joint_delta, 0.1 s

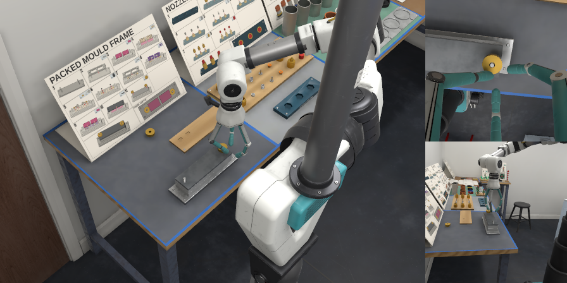R joints 70 65 -97 108 -106 71 -20, 389 -278 864, -2 0 -100, -40 -92 1, 31, tips 0 -11 195, 24 13 199, -24 13 199. Torso joints 468. Base. Camera -283 517 2182, 43 -46 -78, -72 -69 1

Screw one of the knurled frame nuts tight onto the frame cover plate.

R504477508478497497507524t500463506i500500500m500500500 B500500500
